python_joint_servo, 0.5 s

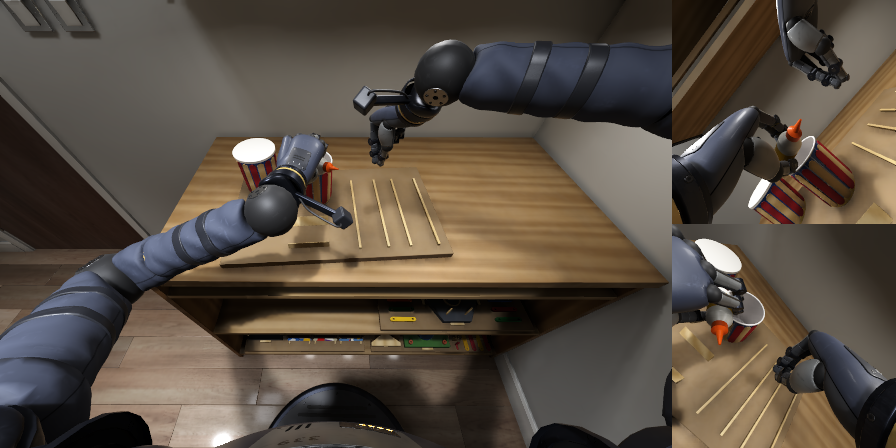R joints 114 35 -106 103 79 -60 54, 577 -83 206, 1 -1 -100, 94 33 0, 0, tips 15 42 124, 24 50 125, 7 51 125, -10 41 60, -21 40 55. L joints 53 31 -60 127 -7 -80 50, 570 59 195, 71 3 -71, -68 29 -67, 30, tips 15 -23 125, 24 -66 125, 6 -68 126, -10 -43 55, -22 -42 50. Torso joints 634. Base. Head 1 50. Camera 128 1 521, 64 1 -77, 2 -100 0
right.servo_j([1.994, 0.612, -1.851, 1.789, 1.384, -1.043, 0.936])
right.gripper.move(0.000)
right.move_thumb(0.015, 0.042, 0.124)
right.move_index(0.024, 0.050, 0.125)
right.move_middle(0.007, 0.051, 0.125)
right.move_ring(-0.010, 0.041, 0.060)
right.move_little(-0.021, 0.040, 0.055)
left.servo_j([0.918, 0.534, -1.048, 2.212, -0.120, -1.391, 0.867])
left.gripper.move(0.030)
left.move_thumb(0.015, -0.023, 0.125)
left.move_index(0.024, -0.066, 0.125)
left.move_middle(0.006, -0.068, 0.126)
left.move_ring(-0.010, -0.043, 0.055)
left.move_little(-0.022, -0.042, 0.050)
torso.move(0.634)
base.move(0.000, 0.000, 0.000)
head.move(0.022, 0.873)

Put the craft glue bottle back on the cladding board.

right.servo_j([1.995, 0.612, -1.851, 1.790, 1.386, -1.043, 0.935])
right.move_thumb(0.015, 0.046, 0.123)
right.move_index(0.024, 0.049, 0.125)
right.move_middle(0.006, 0.049, 0.124)
right.move_little(-0.021, 0.040, 0.054)
left.servo_j([0.800, 0.283, -0.953, 2.072, -0.198, -1.530, 1.189])
left.gripper.move(0.014)
left.move_thumb(0.015, -0.032, 0.123)
left.move_index(0.024, -0.063, 0.124)
left.move_middle(0.006, -0.062, 0.124)
head.move(0.020, 0.872)
